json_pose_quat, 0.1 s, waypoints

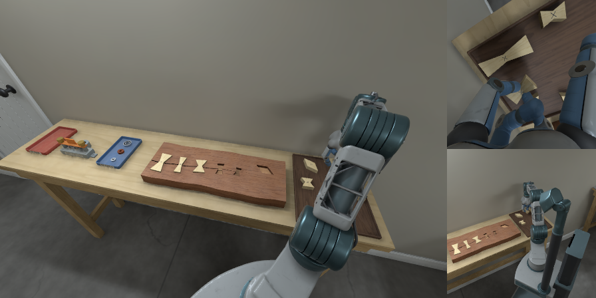R 402 -477 63, 0 -1 -100, 23 97 0, 10, tips 0 -16 158, 128 0 135, 0 14 158, 23 0 98. Base. Camera 19 137 647, 70 -23 -67, -31 -95 0
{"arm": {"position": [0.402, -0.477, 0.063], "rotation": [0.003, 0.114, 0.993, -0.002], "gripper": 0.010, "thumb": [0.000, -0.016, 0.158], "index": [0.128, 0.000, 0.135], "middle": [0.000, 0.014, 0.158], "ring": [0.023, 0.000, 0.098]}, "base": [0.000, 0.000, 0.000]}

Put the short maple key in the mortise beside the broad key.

{"arm": {"position": [0.416, -0.427, 0.085], "rotation": [-0.002, 0.119, 0.993, -0.002], "gripper": 0.000, "thumb": [0.000, -0.008, 0.154], "index": [0.128, 0.000, 0.134], "middle": [0.000, 0.001, 0.151]}, "base": [0.000, 0.000, 0.001]}
